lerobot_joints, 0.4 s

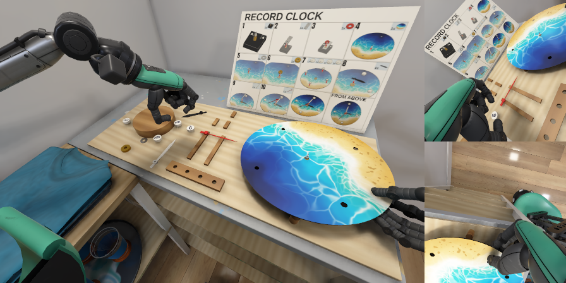R joints 115 85 -100 138 -85 66 -4, 427 -167 53, 46 74 -49, -29 -39 -87, 0, tips 14 38 125, 21 53 126, 5 53 125, -13 52 122, -28 60 109. L joints 141 89 -111 128 96 -65 6, 457 259 125, 1 0 -100, -83 56 -1, 19, tips 17 -23 107, 17 -71 108, 6 -44 74, -10 -40 66, -21 -39 59. Torso joints 150. Base. Head 23 32. Camera 191 35 369, 62 33 -71, 38 -92 -10
{"right_j1.pos": 115.2, "right_j2.pos": 84.8, "right_j3.pos": -100.1, "right_j4.pos": 138.5, "right_j5.pos": -85.2, "right_j6.pos": 66.1, "right_j7.pos": -4.0, "right_grip.pos": 0, "right_thumb_x.pos": 14.4, "right_thumb_y.pos": 37.8, "right_thumb_z.pos": 124.8, "right_index_x.pos": 21.4, "right_index_y.pos": 52.5, "right_index_z.pos": 126.2, "right_middle_x.pos": 4.6, "right_middle_y.pos": 52.7, "right_middle_z.pos": 125.2, "right_ring_x.pos": -13.0, "right_ring_y.pos": 52.4, "right_ring_z.pos": 122.5, "right_little_x.pos": -27.6, "right_little_y.pos": 60.3, "right_little_z.pos": 108.7, "left_j1.pos": 140.6, "left_j2.pos": 89.1, "left_j3.pos": -110.5, "left_j4.pos": 127.9, "left_j5.pos": 96.4, "left_j6.pos": -64.7, "left_j7.pos": 5.7, "left_grip.pos": 20, "left_thumb_x.pos": 16.6, "left_thumb_y.pos": -22.9, "left_thumb_z.pos": 106.6, "left_index_x.pos": 17.2, "left_index_y.pos": -70.8, "left_index_z.pos": 108.1, "left_middle_x.pos": 6.3, "left_middle_y.pos": -43.8, "left_middle_z.pos": 73.7, "left_ring_x.pos": -10.0, "left_ring_y.pos": -39.9, "left_ring_z.pos": 66.1, "left_little_x.pos": -21.2, "left_little_y.pos": -39.2, "left_little_z.pos": 59.5, "t1.pos": 150.0, "forward.pos": 0.0, "left.pos": 0.0, "turn_left.pos": 0.0, "pan.pos": 22.8, "tilt.pos": 32.0}

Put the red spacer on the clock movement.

{"right_j1.pos": 114.8, "right_j2.pos": 84.1, "right_j3.pos": -100.1, "right_j4.pos": 138.3, "right_j5.pos": -86.1, "right_j6.pos": 65.9, "right_j7.pos": -3.5, "right_grip.pos": 0, "right_thumb_x.pos": 16.4, "right_thumb_y.pos": 48.8, "right_thumb_z.pos": 121.8, "right_index_x.pos": 20.5, "right_index_y.pos": 45.4, "right_index_z.pos": 123.3, "right_middle_x.pos": 3.6, "right_middle_y.pos": 52.7, "right_middle_z.pos": 125.1, "right_ring_x.pos": -12.1, "right_ring_y.pos": 47.3, "right_ring_z.pos": 120.3, "right_little_x.pos": -27.4, "right_little_y.pos": 60.4, "right_little_z.pos": 108.7, "left_j1.pos": 140.6, "left_j2.pos": 89.1, "left_j3.pos": -110.5, "left_j4.pos": 127.8, "left_j5.pos": 96.5, "left_j6.pos": -64.7, "left_j7.pos": 5.7, "left_grip.pos": 20, "left_thumb_x.pos": 16.5, "left_thumb_y.pos": -22.8, "left_thumb_z.pos": 106.6, "left_index_x.pos": 17.2, "left_index_y.pos": -70.3, "left_index_z.pos": 108.1, "left_middle_x.pos": 6.3, "left_middle_y.pos": -43.8, "left_middle_z.pos": 73.8, "left_ring_x.pos": -10.0, "left_ring_y.pos": -40.1, "left_ring_z.pos": 65.8, "left_little_x.pos": -20.9, "left_little_y.pos": -39.1, "left_little_z.pos": 59.5, "t1.pos": 150.0, "forward.pos": 0.1, "left.pos": 0.0, "turn_left.pos": 0.0, "pan.pos": 22.8, "tilt.pos": 32.0}
